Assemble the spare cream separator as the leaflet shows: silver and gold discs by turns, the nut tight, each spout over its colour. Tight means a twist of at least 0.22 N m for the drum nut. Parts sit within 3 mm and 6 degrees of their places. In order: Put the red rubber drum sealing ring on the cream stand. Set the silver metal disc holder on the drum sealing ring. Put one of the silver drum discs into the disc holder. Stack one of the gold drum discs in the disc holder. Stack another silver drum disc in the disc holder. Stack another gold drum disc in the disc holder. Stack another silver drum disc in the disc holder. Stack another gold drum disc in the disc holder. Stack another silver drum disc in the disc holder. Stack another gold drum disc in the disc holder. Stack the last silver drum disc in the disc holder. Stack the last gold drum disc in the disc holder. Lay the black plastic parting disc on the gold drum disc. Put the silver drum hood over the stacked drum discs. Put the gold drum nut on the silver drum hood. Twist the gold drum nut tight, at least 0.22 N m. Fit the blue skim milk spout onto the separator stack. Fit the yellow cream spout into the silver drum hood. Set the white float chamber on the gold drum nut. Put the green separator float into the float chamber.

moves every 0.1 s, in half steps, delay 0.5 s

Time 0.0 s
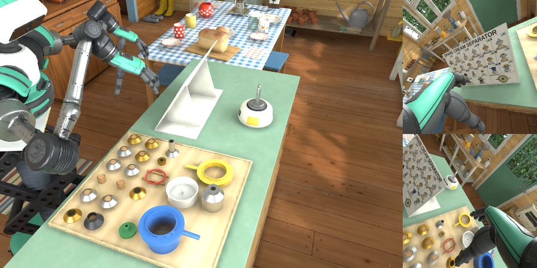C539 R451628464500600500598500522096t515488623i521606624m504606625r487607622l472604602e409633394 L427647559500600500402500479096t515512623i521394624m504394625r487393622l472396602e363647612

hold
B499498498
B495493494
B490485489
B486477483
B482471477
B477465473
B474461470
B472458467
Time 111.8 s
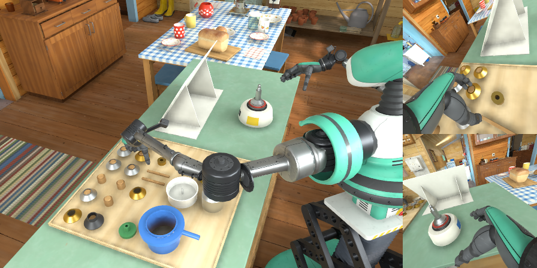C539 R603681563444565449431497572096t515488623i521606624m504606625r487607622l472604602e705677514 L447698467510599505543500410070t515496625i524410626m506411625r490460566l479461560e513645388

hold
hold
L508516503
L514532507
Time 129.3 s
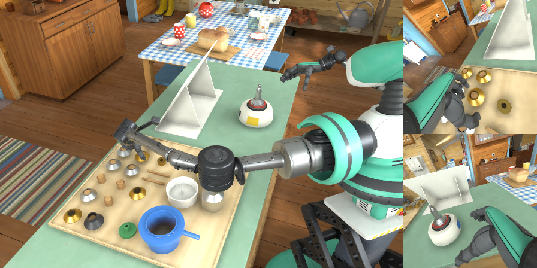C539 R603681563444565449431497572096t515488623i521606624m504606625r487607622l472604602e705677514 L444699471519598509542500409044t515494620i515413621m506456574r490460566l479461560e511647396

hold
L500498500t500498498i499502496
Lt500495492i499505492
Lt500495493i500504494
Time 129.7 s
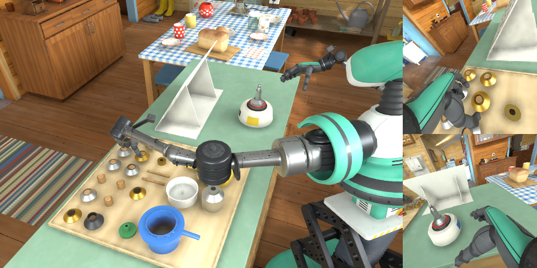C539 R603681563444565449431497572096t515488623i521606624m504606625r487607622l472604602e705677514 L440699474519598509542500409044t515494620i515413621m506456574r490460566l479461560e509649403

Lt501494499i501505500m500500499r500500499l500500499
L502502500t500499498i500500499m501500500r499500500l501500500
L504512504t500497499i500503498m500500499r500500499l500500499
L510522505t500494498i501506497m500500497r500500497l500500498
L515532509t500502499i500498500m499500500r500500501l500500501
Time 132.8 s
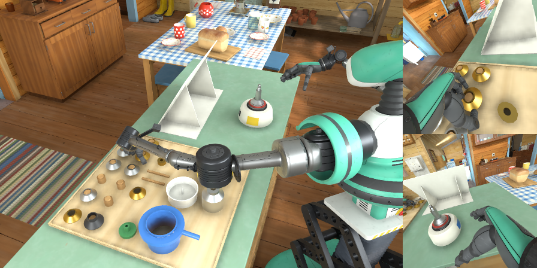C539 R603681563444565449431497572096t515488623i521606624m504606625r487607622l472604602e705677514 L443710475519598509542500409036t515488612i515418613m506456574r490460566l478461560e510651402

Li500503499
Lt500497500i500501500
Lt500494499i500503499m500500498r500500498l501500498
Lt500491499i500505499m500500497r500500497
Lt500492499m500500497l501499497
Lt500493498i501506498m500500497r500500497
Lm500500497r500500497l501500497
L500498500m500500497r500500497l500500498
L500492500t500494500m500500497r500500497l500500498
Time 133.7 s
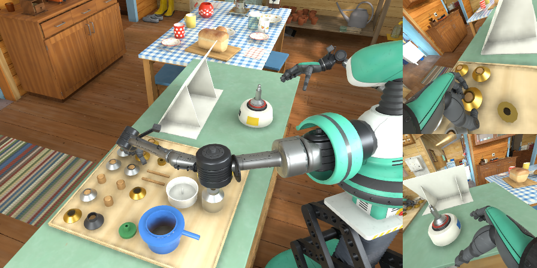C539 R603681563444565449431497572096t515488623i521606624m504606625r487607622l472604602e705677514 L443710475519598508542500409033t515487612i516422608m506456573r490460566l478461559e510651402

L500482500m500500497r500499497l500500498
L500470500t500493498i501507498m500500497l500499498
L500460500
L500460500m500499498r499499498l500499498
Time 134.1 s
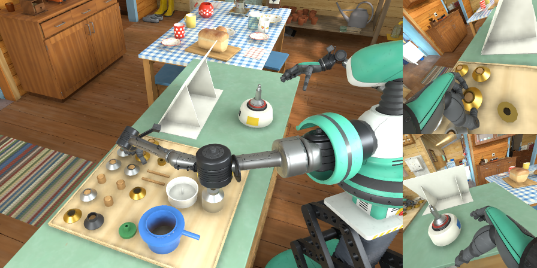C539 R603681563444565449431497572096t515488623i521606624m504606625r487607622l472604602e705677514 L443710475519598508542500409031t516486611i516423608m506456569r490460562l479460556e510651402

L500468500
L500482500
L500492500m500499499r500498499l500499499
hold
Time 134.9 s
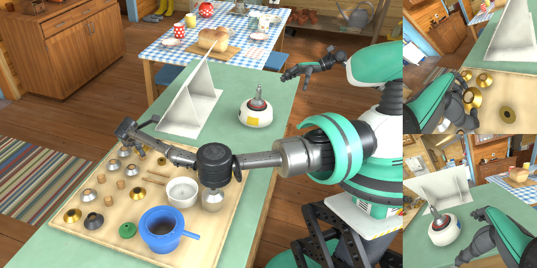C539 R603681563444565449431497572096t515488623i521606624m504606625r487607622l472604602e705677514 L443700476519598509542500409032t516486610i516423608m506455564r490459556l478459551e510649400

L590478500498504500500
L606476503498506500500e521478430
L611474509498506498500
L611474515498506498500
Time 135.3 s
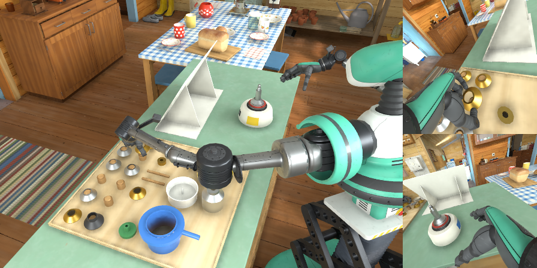C539 R602681563444565449431497572096t515488623i521606624m504606625r487607622l472604602e705677514 L445699476519598508542500409032t516486610i516423608m506454563r490457556l478458551e510648399

L609476517498508498500
L610472523498508498500
L608472527498506498500
L606472533498506498500
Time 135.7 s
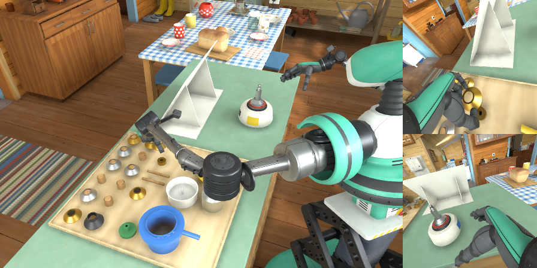C539 R603681563444565449431497572096t515488623i521606624m504606625r487607622l472604602e705677514 L464695476518598506539499408032t516486610i516423608m506454563r490457556l478458551e514643385

L605472537498508498500
L601472543498508498500
L599472550498506498500
L596474554498506500500
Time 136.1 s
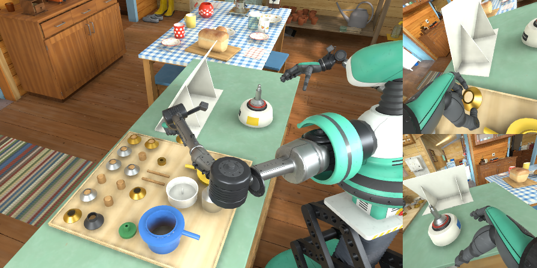C539 R602681563444565449431497572096t515488623i521606624m504606625r487607622l472604602e705677514 L486689479519598504535497406032t516486610i516423608m506454563r490457556l478458551e518640377

L592474558498506500500
L588474564498506498500
L587472568498506498500
L583472573498508500500e477524604
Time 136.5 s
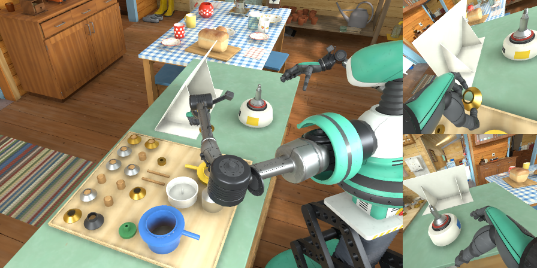C539 R603681563444565449431497572096t515488623i521606624m504606625r487607622l472604602e705677514 L508684487519598502531495405032t516486610i516423608m506454563r490457556l478458551e517640378

L579472577498506500500e483520611
L576474581498506502500e494512621
L572476583498506502500e504510624
L568474586498506500500e514502619
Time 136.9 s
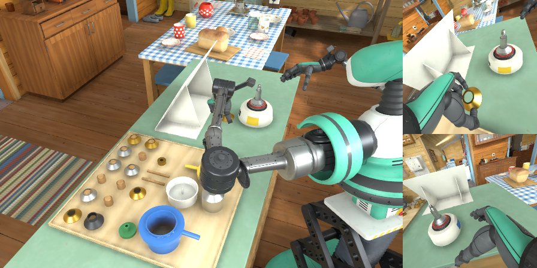C539 R603681563444565449431497572096t515488623i521606624m504606625r487607622l472604602e705677514 L527679499520598499527494404032t516486610i516423608m506454563r490457556l478458551e512643390

L564478588498506500500
L560474592500506500500
L556478591498506500500
L545492577492504501500
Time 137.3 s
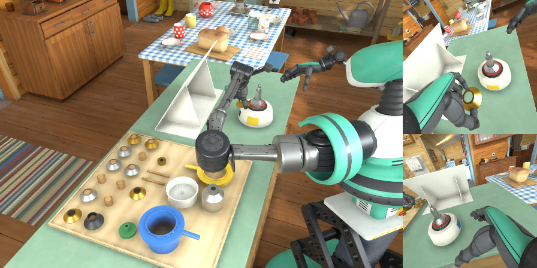C539 R602681563444565449431497572096t515488623i521606624m504606625r487607622l472604602e705677514 L543673515519598496523492403032t516486610i516423608m506454563r490457556l478458551e509648413

L532506562486502499500
L516524537476500496500
L505538514470500494500
L500540500470500494500
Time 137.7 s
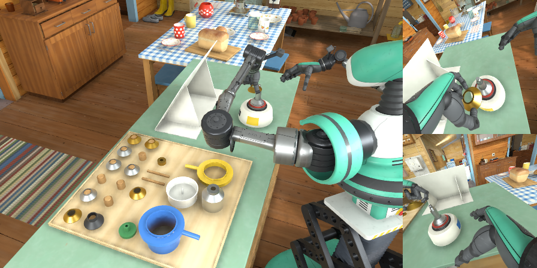C539 R602681563444565449431497572096t515488623i521606624m504606625r487607622l472604602e705677514 L554669531519598494519490402032t516486610i516423608m506454563r490457556l478458551e514648438

L500534498476500496500
L500522500484500497500
L500512500490500499500
hold
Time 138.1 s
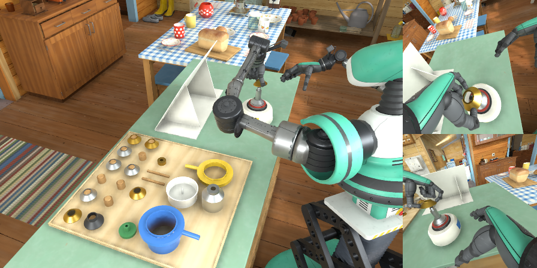C539 R603681563444565449431497572096t515488623i521606624m504606625r487607622l472604602e705677514 L562669543520596482516479404032t516486610i516423608m506454563r490457556l478458551e523647455

L500500500
hold
hold
L500500498500500504500t499494499
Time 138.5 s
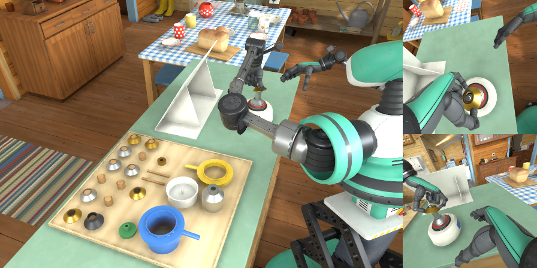C539 R603681563444565449431497572096t515488623i521606624m504606625r487607622l472604602e705677514 L562677543523591464515460409032t516486610i516423608m506454563r490457556l478458551e527648460

L500502498500502506500
L500502500501502510500
L500502500499502510500
L500502500499500508500e502488502
L500502498500500506500
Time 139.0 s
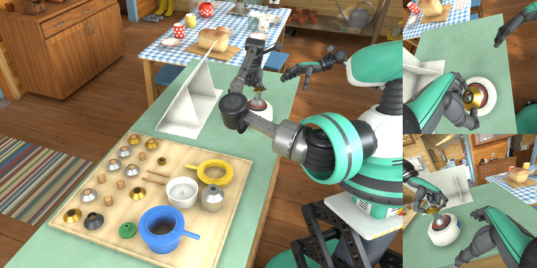C539 R603681563444565449431497572096t515488623i521606624m504606625r487607622l472604602e705677514 L562677543523590463515460410032t516486610i516423608m506454563r490457556l478458551e528648461

hold
L498500498500502504500
L500502500
L502504500
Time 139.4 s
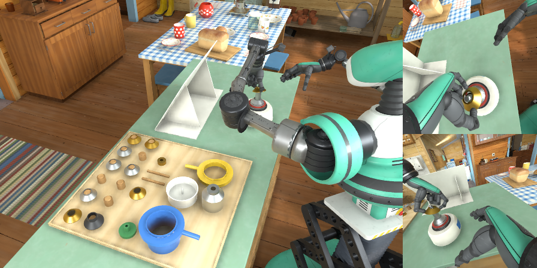C539 R603681563444565449431497572096t515488623i521606624m504606625r487607622l472604602e705677514 L562678543517591463517460410032t515486610i516423608m506454563r490457556l478458551e528647462

L500506500
L500506500
L500506500
L500506498
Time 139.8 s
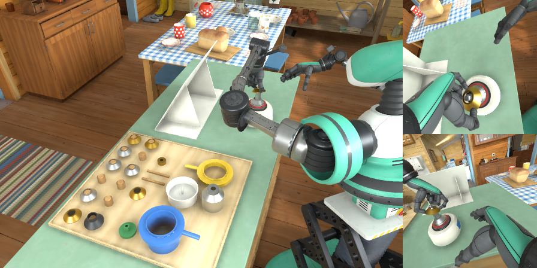C539 R602681563444565449431497572096t515488623i521606624m504606625r487607622l472604602e705677514 L561678543514592463518461410032t515486610i516423608m506454563r490457556l478458551e528645462

L500504496504500502500
L502504496508500501500
L502502496516500503500
L500502498520500503500
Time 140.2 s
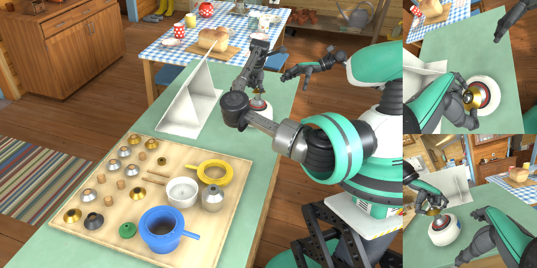C539 R603681563444565449431497572096t515488623i521606624m504606625r487607622l472604602e705677514 L562679543514592463518461410032t515486610i516423608m506454563r490457556l478458551e528646462

L500502498524500504500
L500504498524500504500
L500504498522500503500
L500504500518500503500
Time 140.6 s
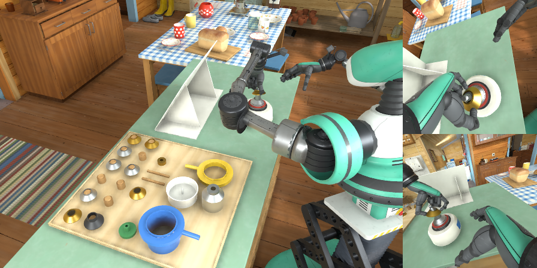C539 R603681563444565449431497572096t515488623i521606624m504606625r487607622l472604602e705677514 L562681543513593466518464409032t515486610i516423608m506454563r490457556l478458551e527647460

L502506500514500503500
L502506500512500501500
L502506498
hold
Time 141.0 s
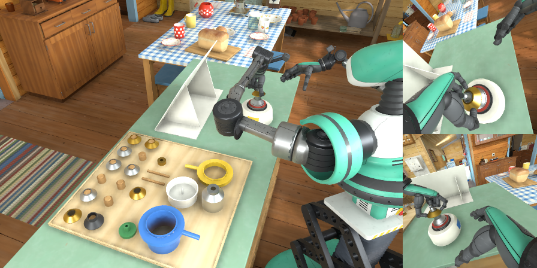C539 R603681563444565449431497572096t515488623i521606624m504606625r487607622l472604602e705677514 L561681543510598483519481404032t515486610i516423608m506454563r490457556l478458551e523649455

hold
L502512500500500498500
L502522498500500494500
L502530498501500492500
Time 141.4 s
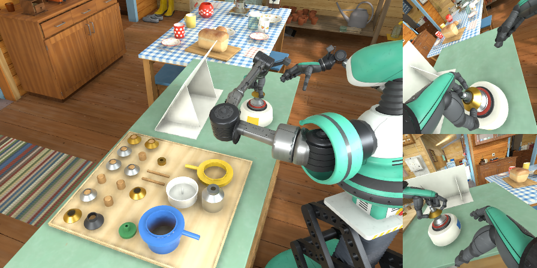C539 R602681563444565449431497572096t515488623i521606624m504606625r487607622l472604602e705677514 L561682544509599493519491402032t515486610i516423608m506454562r490457556l478458551e520651451

L502532498501500492500
L504534498499500492500
L506530500500500494500
L504512500
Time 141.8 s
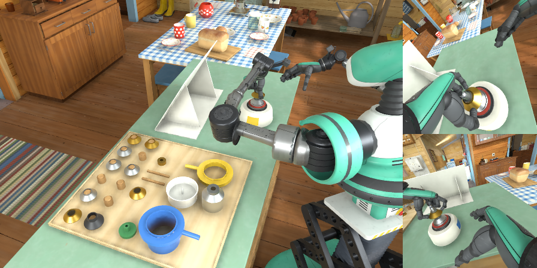C539 R603681563444565449431497572096t515488623i521606624m504606625r487607622l472604602e705677514 L561684544510599493519491402032t515486610i516423608m506454562r490457556l478458551e520651450

hold
hold
hold
Lt500495499i501505498
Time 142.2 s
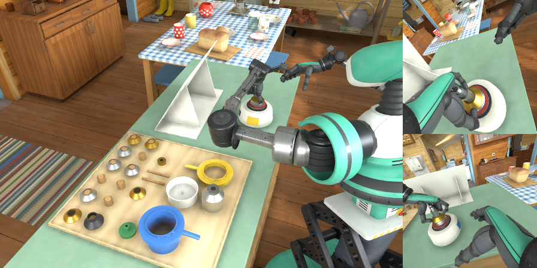C539 R602681563444565449431497572096t515488623i521606624m504606625r487607622l472604602e705677514 L561688544516599494519491402033t515486610i516423608m506454562r490457556l478458551e519655448

Lt500498500i500502500
Lt500500501i500499500
Lt499501502
Lt499503504i500498501
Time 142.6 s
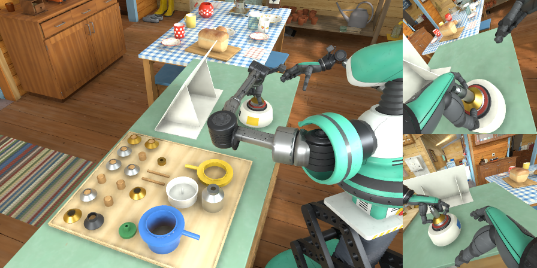C539 R602681563444565449431497572096t515488623i521606624m504606625r487607622l472604602e705677514 L561690544517598495519491402033t515486610i516423608m506454562r490457556l478458551e519655447

Lt500502503i499498502
Lt501500499
hold
L504496500t500499498
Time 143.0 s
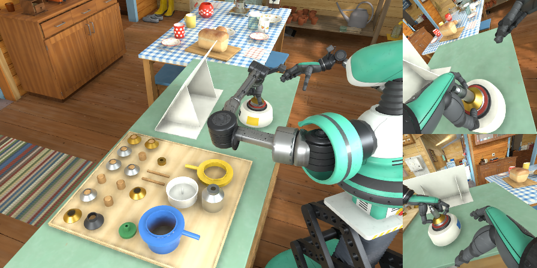C539 R602681563444565449431497572096t515488623i521606624m504606625r487607622l472604602e705677514 L561690544517598495519491402033t515486611i516423608m506454562r490457556l478458551e519655447

L504480500
L504458500e500478506
L504428500m500500499
L502410498
L495408492i500498502m500500501r500501501l500501501
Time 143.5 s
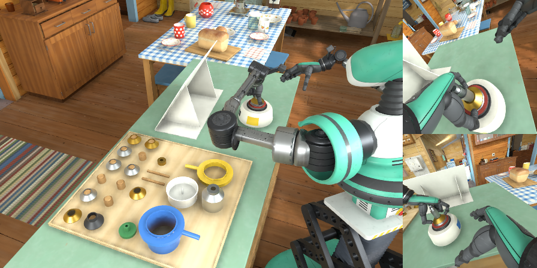C539 R602681563444565449431497572096t515488623i521606624m504606625r487607622l472604602e705677514 L561690544517598495519491402035t516488612i515420610m506454562r490457556l478458551e519655447

L483424481i500498503m500502506r500501502
L457460455500498500500m500502507r500502506l501502505
L435498430500496498500t500501500m500502507r500501504l501501504
L420520415500494498500m500500506r500503504l501501506e459506394
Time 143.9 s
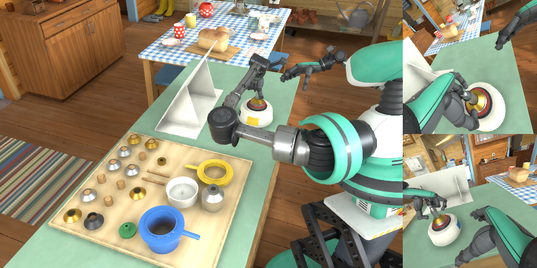C539 R602681563444565449431497572096t515488623i521606624m504606625r487607622l472604602e705677514 L562680544517598495519491402035t515487612i515420610m506454562r490457556l478458551e519652448

L418522413500494498500r500502504e464502386
L418522415500494498500m500500503l500501504e475500387
L419524419500496498500l500500502e485500389
L415522421500496500500m500500501r500499501e495492392
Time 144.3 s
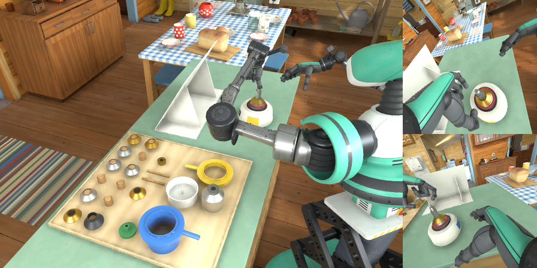C539 R603681563444565449431497572096t515488623i521606624m504606625r487607622l472604602e705677514 L556668537517598495520492402035t515488612i515418613m506456568r490459560l478460554e517647446

L413522422500496500500r500499501
L411520424500494498500r500499501
L411524426500494498500
L409524428500494500500
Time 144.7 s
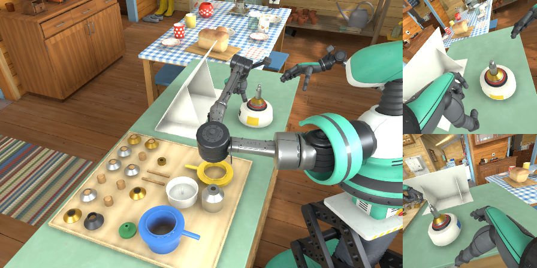C539 R603681563444565449431497572096t515488623i521606624m504606625r487607622l472604602e705677514 L539673520518598497524492403036t515488612i515418613m506457574r490461564l478461559e510648423

L407522430500494500500
L407522430500494498500
L405522432500494498500
L403522434e516494463
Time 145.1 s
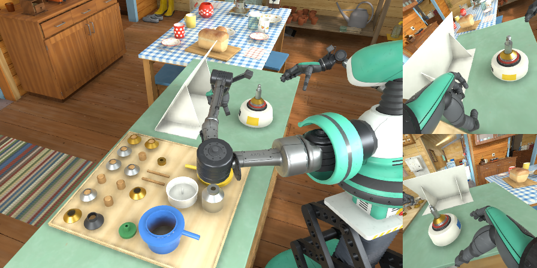C539 R603681563444565449431497572096t515488623i521606624m504606625r487607622l472604602e705677514 L521678505519598498527493404036t515488612i515418613m506457574r490460565l478461560e510646401

L402522436500496500500e512500473
L402522440502494500500
L400524440500494500500
L400524442500494500500
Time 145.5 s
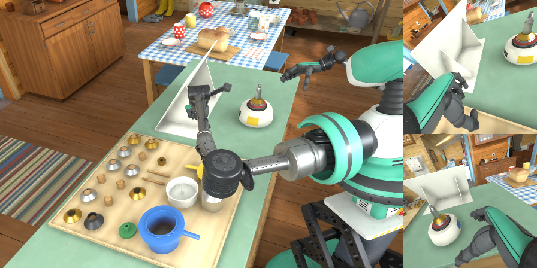C539 R603681563444565449431497572096t515488623i521606624m504606625r487607622l472604602e705677514 L502683490520598499531493405036t515488612i515418613m506457574r490460566l478461560e514642386

L398522445500494500500
L398522447500494500500
L396522449500494500500
L397524451500494500500
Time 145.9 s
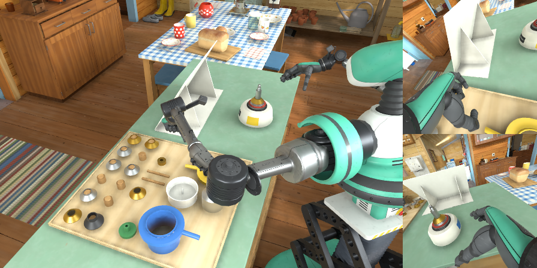C539 R603681563444565449431497572096t515488623i521606624m504606625r487607622l472604602e705677514 L484687479520598501534494406036t515488612i515418613m506457574r490460566l478461560e516641380

L397522453502494500500
L403520458
L414516466500496502500
L442520478
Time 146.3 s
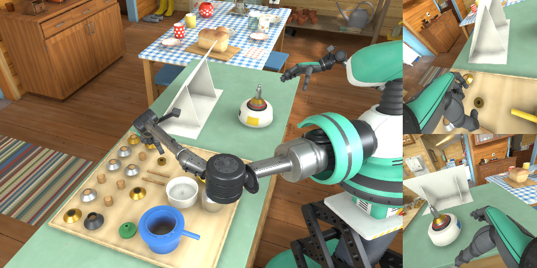C539 R603681563444565449431497572096t515488623i521606624m504606625r487607622l472604602e705677514 L463691468521598502537494407036t515488612i515418613m506457574r490460566l478461560e515642382

L471526488
L490520497
hold
hold
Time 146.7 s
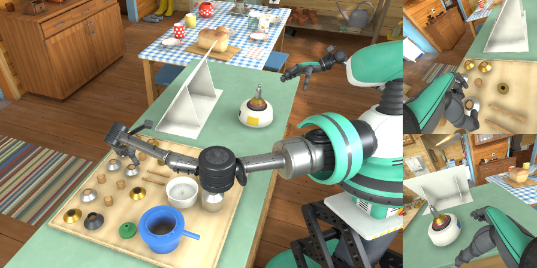C539 R602681563444565449431497572096t515488623i521606624m504606625r487607622l472604602e705677514 L439697458522597504540495409036t515488612i515418613m506457574r490460566l478461560e511646394

L500498500500498500500
hold
hold
L510512501
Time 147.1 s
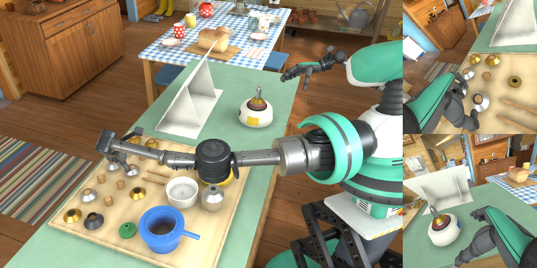C539 R603681563444565449431497572096t515488623i521606624m504606625r487607622l472604602e705677514 L433701456521598504541495409036t515488612i515418613m506457574r490460566l478461560e509649405

L518526505
L518536505
L514536503
L508532501
